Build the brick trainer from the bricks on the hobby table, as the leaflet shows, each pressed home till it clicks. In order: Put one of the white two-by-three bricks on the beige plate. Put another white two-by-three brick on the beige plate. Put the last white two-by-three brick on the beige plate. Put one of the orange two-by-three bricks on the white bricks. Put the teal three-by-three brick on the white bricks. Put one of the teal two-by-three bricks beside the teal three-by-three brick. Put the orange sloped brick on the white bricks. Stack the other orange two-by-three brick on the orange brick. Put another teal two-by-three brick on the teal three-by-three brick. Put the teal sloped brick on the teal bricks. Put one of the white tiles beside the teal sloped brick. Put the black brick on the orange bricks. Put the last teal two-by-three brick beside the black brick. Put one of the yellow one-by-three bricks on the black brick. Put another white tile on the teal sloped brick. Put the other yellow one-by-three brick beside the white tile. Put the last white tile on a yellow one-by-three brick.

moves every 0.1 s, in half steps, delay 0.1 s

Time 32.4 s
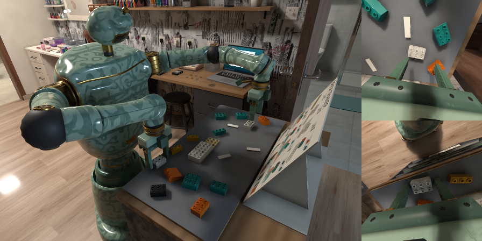C531 R475631399500600500568500573066e426560348 L575619455500600500563500578066e538567517

hold
hold
R500498500500500500460
R500498500500500500460
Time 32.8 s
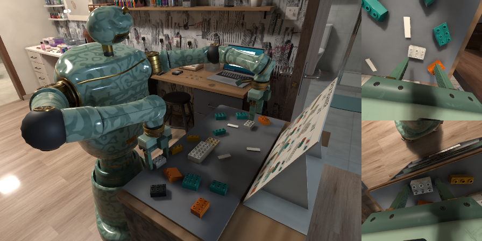C531 R475631399500600500568500573048e426560348 L575619455500600500563500578066e538568517

R500498500500500500460
R498500501500500500490
R501486502500502500490
R506464504500506500490
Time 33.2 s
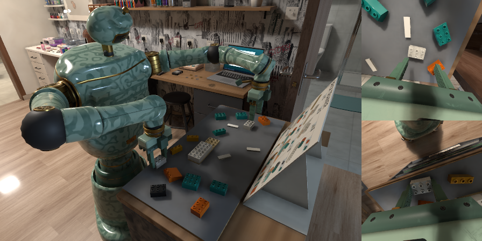C531 R475631399500600500568500573047e426559348 L575619455500600500563500578066e538568517

R517448508500516500500
R526446515498528501500
R538452520498536501500
R543458522500540500500
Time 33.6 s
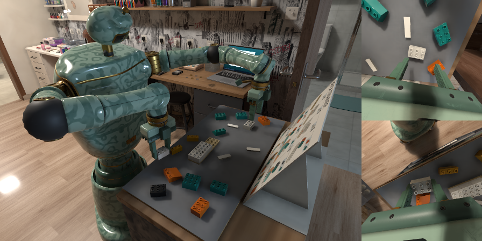C531 R480620401500600500580500560047e429554351 L575619455500600500563500578066e538567517

R546464523500540500500
R548466524499540498500
R552472527499538498500
R553474526499540498500
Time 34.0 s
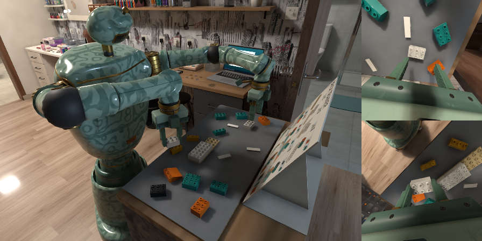C531 R490613407500600500594500534047e437551358 L575619455500600500563500578066e538568517

R553478526500540500500
R554482528499540498500
R557488529499538498500
R556492528499538498500
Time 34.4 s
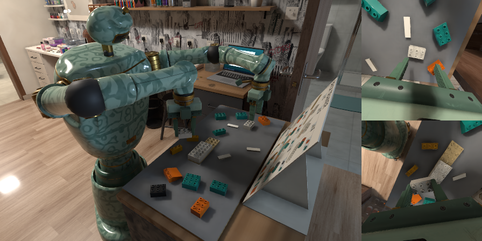C531 R502609412499600500600501506047e446551367 L575619455500600500563500578066e538567517

R556496528499538498500
R557504529499538498500
R554512528499540498500
R553522527499540498500
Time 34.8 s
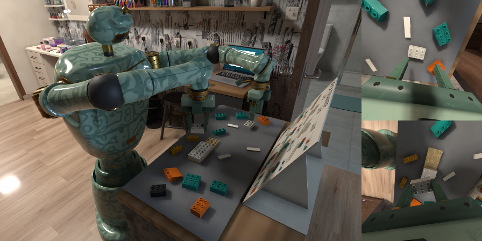C531 R515611419499600500596501474047e455553377 L575619455500600500563500578066e538567517

R547532523501540497500
R539544520499540498500
R528554514499536498500
R517564510499530498500
